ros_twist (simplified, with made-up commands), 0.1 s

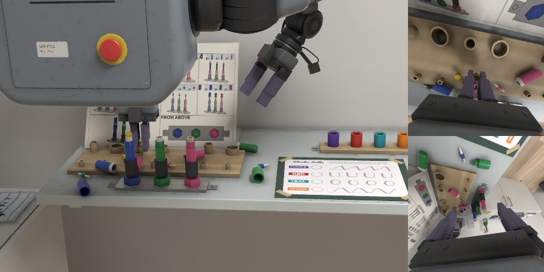R 468 -214 200, -30 54 -79, -88 -48 0, 94. L 491 81 54, 1 0 -100, 3 -100 0, 14. Base. Camera -1018 -364 621, 93 17 -33, 17 -98 -4

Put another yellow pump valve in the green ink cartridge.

right_twist: {linear: {x: 0.000, y: 0.000, z: 0.000}, angular: {x: 0.00, y: 0.00, z: 0.00}}
right_gripper: {position: 0.094}
left_twist: {linear: {x: -0.131, y: -0.078, z: 0.149}, angular: {x: 0.00, y: 0.00, z: 0.00}}
left_gripper: {position: 0.008}
cmd_vel: {linear: {x: 0.000, y: 0.000}, angular: {z: 0.00}}
